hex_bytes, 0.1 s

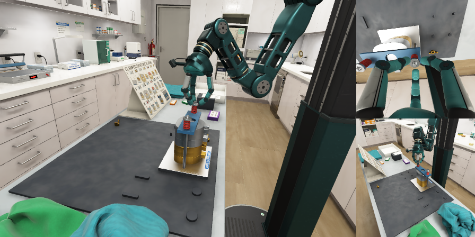R 71 198 665, 0 100 -1, 76 1 65, 27, tips 0 -22 152, 19 11 153, -19 11 153. Base. Camera 1287, 2 38 93, 100 -5 0

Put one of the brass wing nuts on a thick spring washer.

80080B7D4800800800D0A800800800800800800800800800800800800
